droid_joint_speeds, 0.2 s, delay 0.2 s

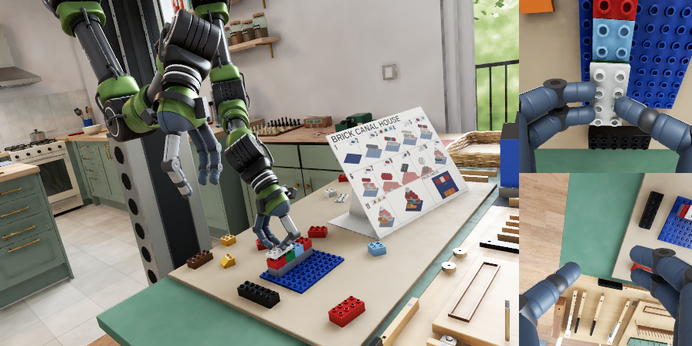R joints 4 21 96 -37 -97 -124, 600 -320 316, 0 0 -100, -33 94 0, 45, tips 0 -32 145, 12 30 146, -12 31 146. L joints -39 19 58 -30 -44 -128, 531 -95 72, 2 -5 -100, 100 -6 2, 14, tips 0 16 129, 12 -16 130, -12 -15 131. Torso joints 813. Base. Camera 1102 -653 467, -70 66 -25, 71 69 -17

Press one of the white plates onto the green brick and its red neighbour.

[0.00, 0.00, 0.00, 0.00, 0.00, 0.00, 0.64, 0.000, 0.000, 0.000, 0.000, 0.000, 0.000, 0.000, 0.000, 0.000, 0.01, 0.03, -0.06, -0.01, 0.03, 0.01, 1.00, 0.000, 0.000, 0.000, 0.000, 0.000, 0.000, 0.000, 0.000, 0.000, 0.000, 0.000, 0.000, 0.00]
